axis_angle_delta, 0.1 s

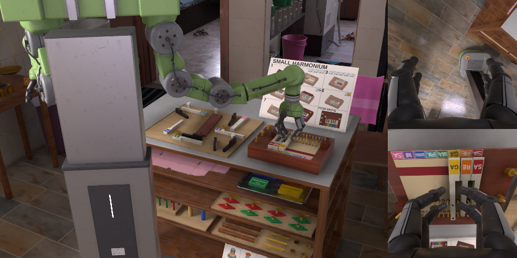R 207 -677 885, 0 0 -100, 53 85 0, 23, tips 18 -19 146, 18 19 146, -18 19 146, -18 -20 146. L 398 348 1011, 0 0 -100, 0 -100 0, 126, tips 18 74 147, 18 -74 147, -18 -74 147, -18 74 147. Base. Camera -1350 -281 1715, 89 0 -45, -2 -100 -4

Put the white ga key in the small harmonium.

right position: 0.6 -0.4 0.3; gripper: 1.7; thumb: 0.0 0.3 0.0; index: 0.0 -0.3 0.0; middle: 0.0 -0.4 0.0; ring: 0.0 0.4 0.0
left position: 0.0 0.0 0.0; rotation: -0.72 -0.69 -0.01 0.1
base: 0.0 0.0 0.0
